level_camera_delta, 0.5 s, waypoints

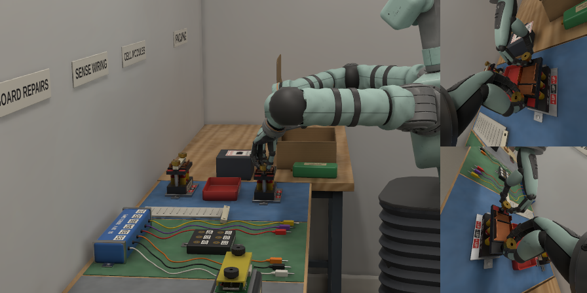R 129 485 2101, 1 100 1, -71 1 -70, 17, tips 13 25 104, 21 54 105, 5 56 104. L 114 483 1996, 0 100 -1, 63 -1 -78, 17, tips 14 -26 104, 20 -55 105, 5 -55 104. Base. Camera 588, 0 21 98, 100 2 0

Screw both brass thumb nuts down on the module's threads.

R499500499500623501487t500500499i501500500m500500499 L499501500501624499499t500501500i500500500m500500501 B500500500
